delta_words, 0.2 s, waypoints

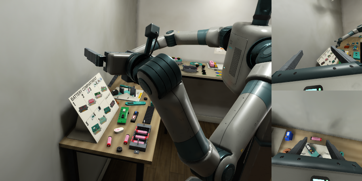R -164 613 1431, -51 86 9, 17 0 99, 85. L -73 158 595, -49 7 87, 87 13 48, 128. Camera 1556, 2 42 91, 100 -4 0

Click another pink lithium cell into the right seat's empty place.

R left 16 down 34 tipaway 0 close 6 L right 0 tipaway 0
